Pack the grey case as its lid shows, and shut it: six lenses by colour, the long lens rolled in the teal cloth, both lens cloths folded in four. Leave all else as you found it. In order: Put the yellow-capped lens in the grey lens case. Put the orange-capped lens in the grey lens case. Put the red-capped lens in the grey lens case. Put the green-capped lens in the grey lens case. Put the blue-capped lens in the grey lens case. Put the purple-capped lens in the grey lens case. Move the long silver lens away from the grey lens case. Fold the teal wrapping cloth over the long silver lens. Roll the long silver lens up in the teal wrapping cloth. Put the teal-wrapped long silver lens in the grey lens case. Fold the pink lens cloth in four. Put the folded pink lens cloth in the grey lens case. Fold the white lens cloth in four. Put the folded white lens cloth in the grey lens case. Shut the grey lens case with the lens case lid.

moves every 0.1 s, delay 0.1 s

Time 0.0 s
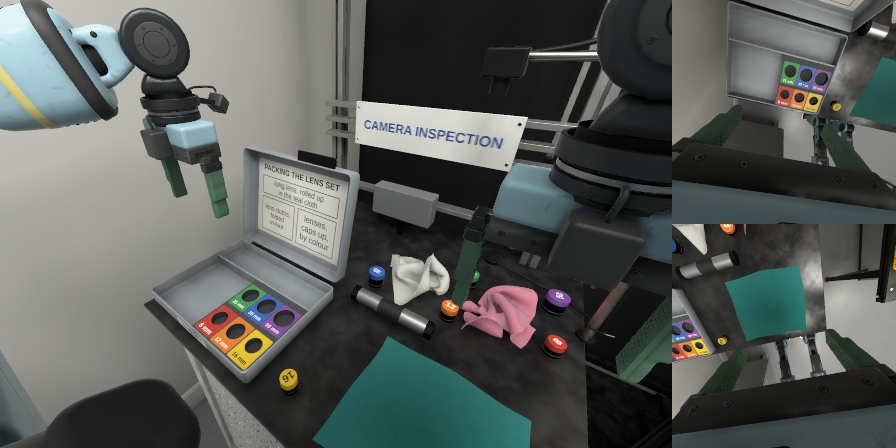C531 R539553292500600501581501441110e590511234 L441554352500600500581499442110e381519307 E536531

hold
E494510
E481536
E464568
E451592
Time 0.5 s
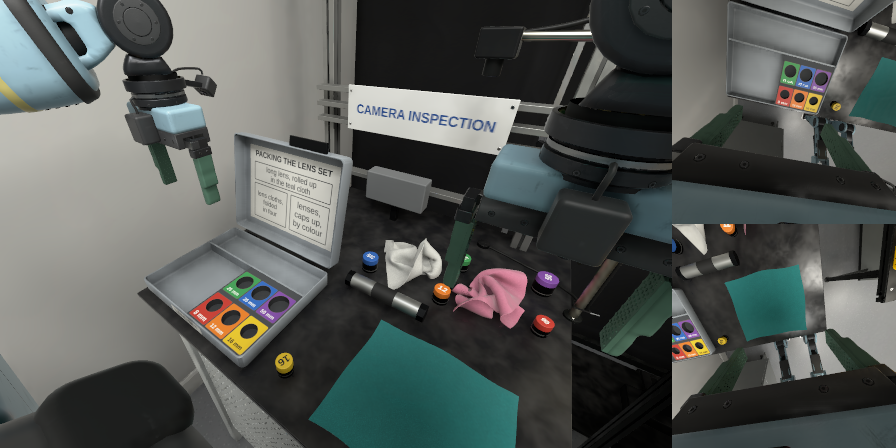C538 R535550295500600501584501446110e589509241 L433552349500600500585500447110e377517300 E533538

E448597
E457581
hold
hold
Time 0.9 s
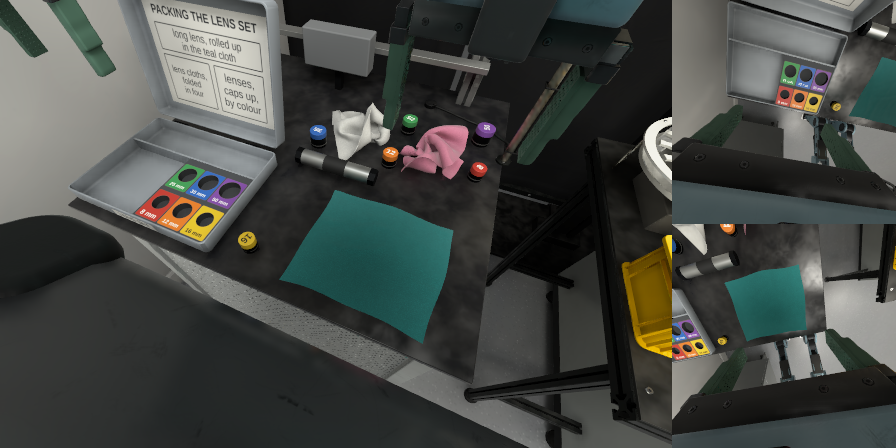C559 R521543305499600501593501464110e585502263 L411545338500600500594500465110e365510279 E522559

hold
hold
hold
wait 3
Re501510505
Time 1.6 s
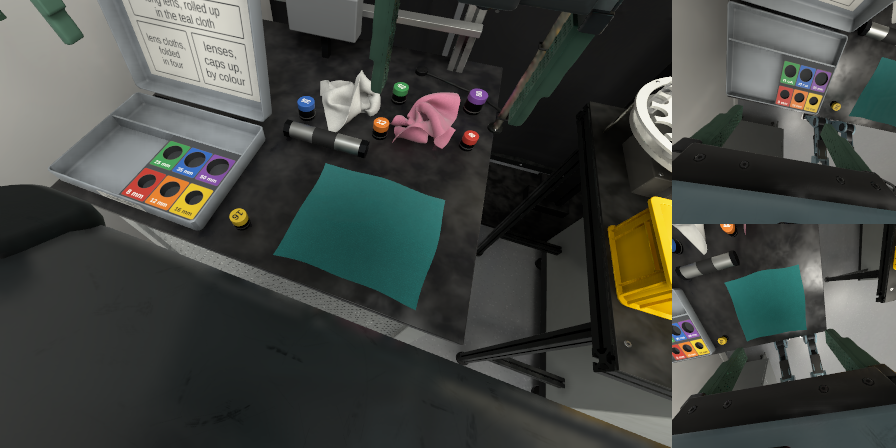C561 R520543306499600501594501465110e585501264 L409544337500600500594499466110e364509278 E521560

Re501519510
Re500521511
Re499518509
hold
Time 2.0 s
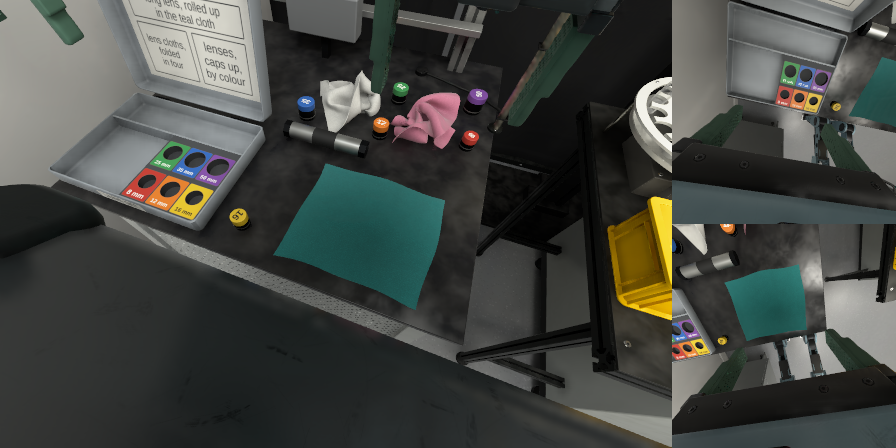C561 R520543306499600500594501465110e585509268 L409545337500600500594500466110e364509278 E521560

hold
hold
B501502503
B503507512
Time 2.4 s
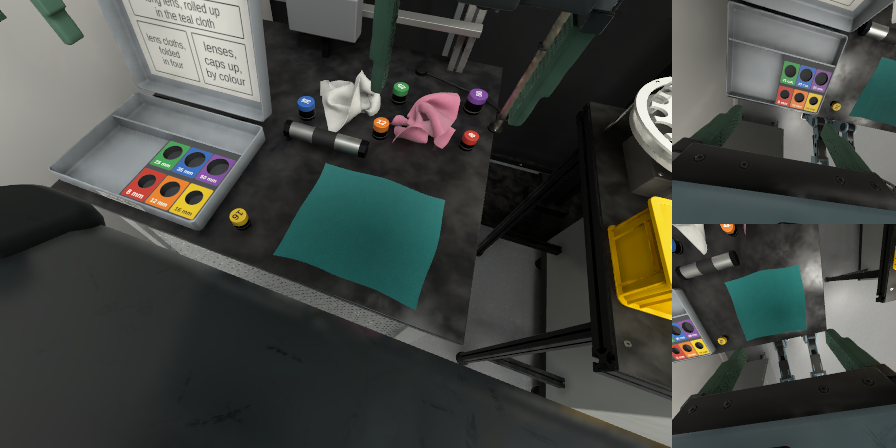C561 R520543306499600500594501465110e584510269 L409544337500600500594500466110e364509278 E521560

B507513525
B510520537
B513525547
B514530555
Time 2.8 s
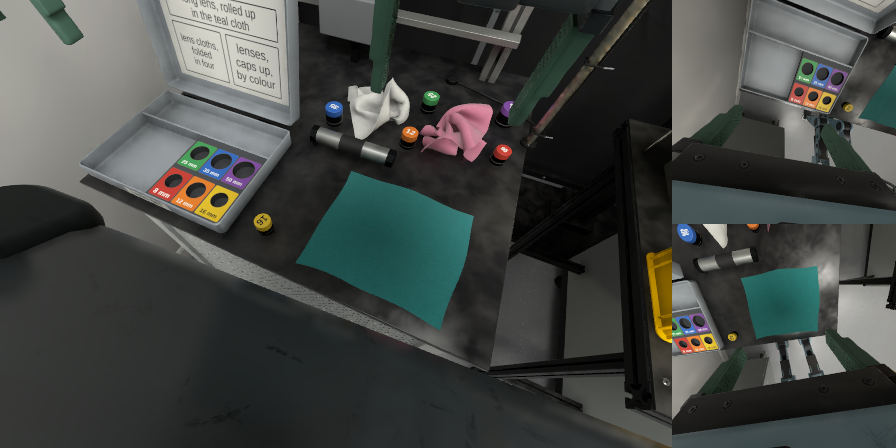C561 R520543306499600500594501465110e585510269 L409544337500600500594500466110e364509278 E521560

B515533561
B516535565
B517536566
B517535565
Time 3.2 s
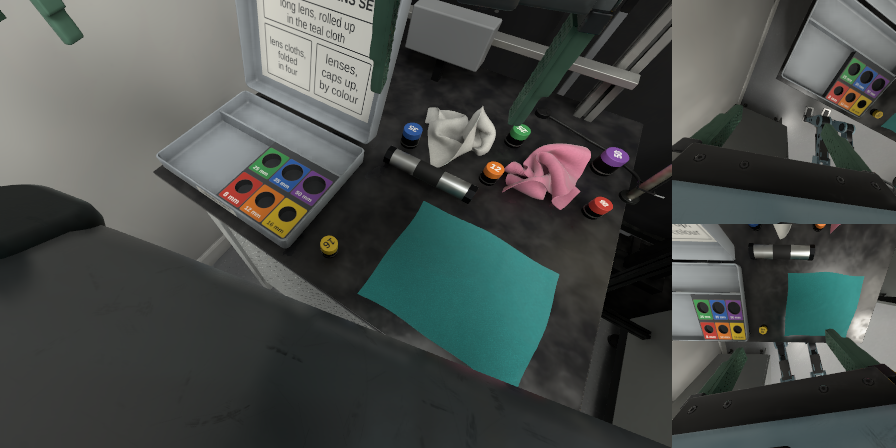C561 R520543306499600500594501465110e585510268 L409544337501600500594499466110e364510278 E521560

B515533561
B514530555
B512525546
B509519536
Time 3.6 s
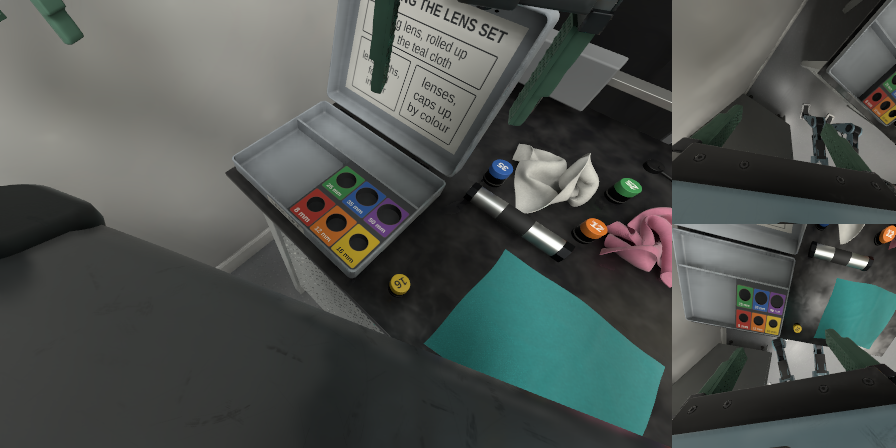C561 R520543306500600500594500465110e585510268 L409545337501600500594499466110e365510278 E521560

B507513525
B504507513
hold
hold
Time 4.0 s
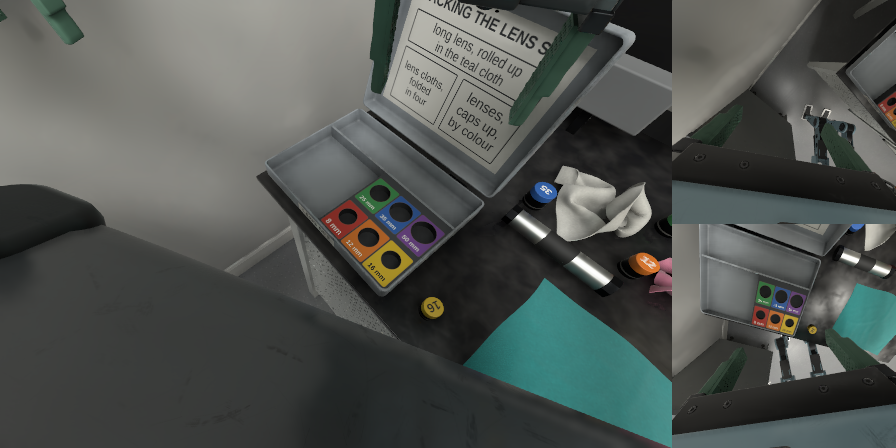C561 R520543306500600500594501465110e585510268 L409545337501600500594499466110e365510278 E521560

hold
hold
hold
E497500
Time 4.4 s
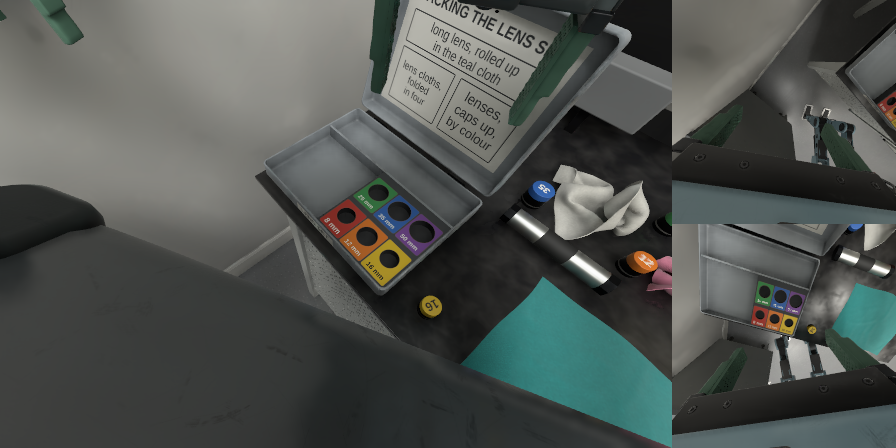C561 R520543306499600500594501465110e585510268 L409544337500600500594499466110e365509278 E521560

E480495
E451486
E416475
E387466
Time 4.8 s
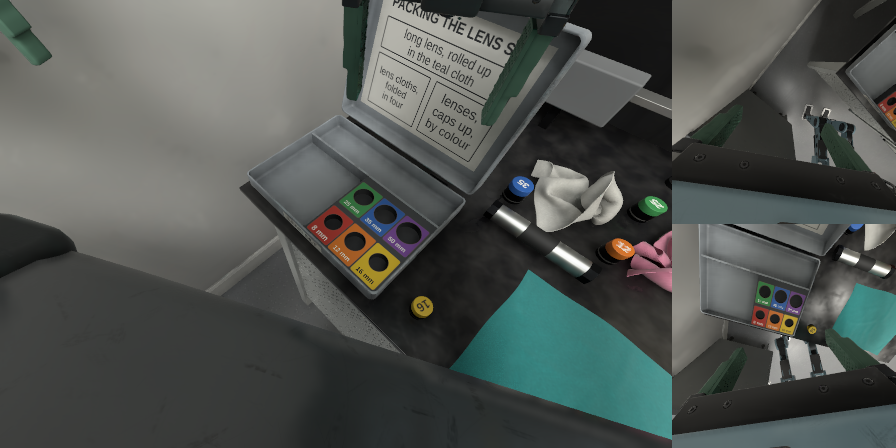C558 R508544308499600500598501481110e578511282 L393545321500600500598499482110e359510254 E511558

E370460
E369460
E385465
E414474
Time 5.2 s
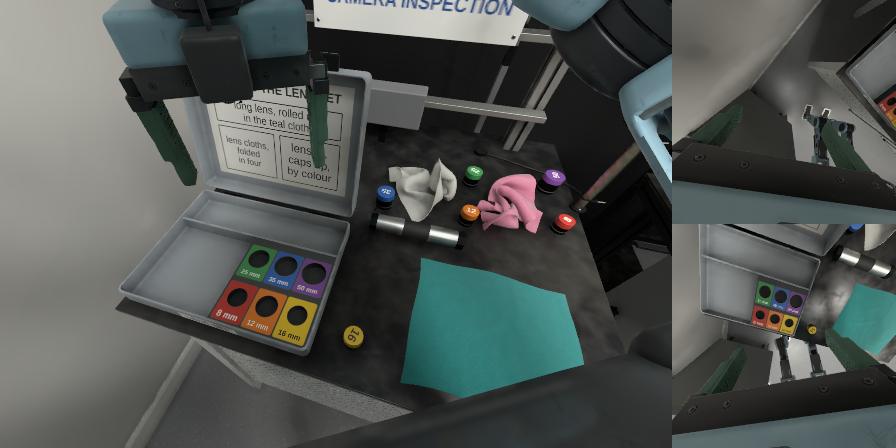C548 R467547300499600500594501535110e541514314 L363548252501600500593500536110e368513177 E480548

hold
hold
hold
hold
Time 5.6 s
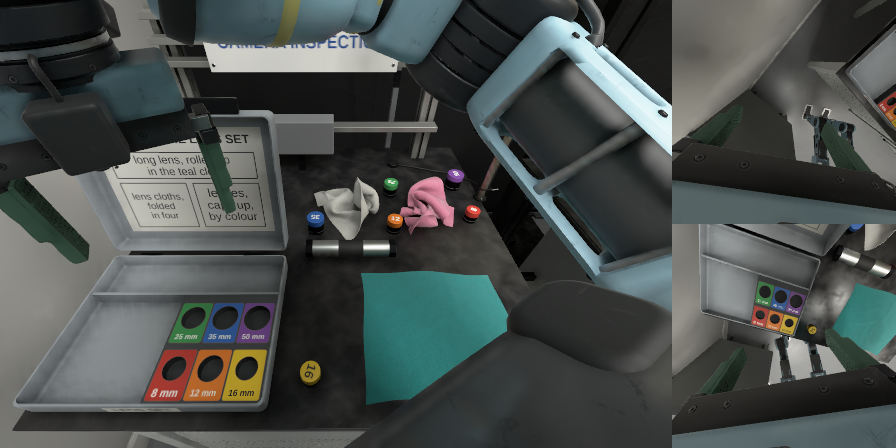C545 R456548294499600500587501550110e526515320 L361549228501600500586500551110e379514156 E470545

hold
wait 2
R503504499500498500500
R507509497501495501491e509498503
R512516496501491502500e518494505
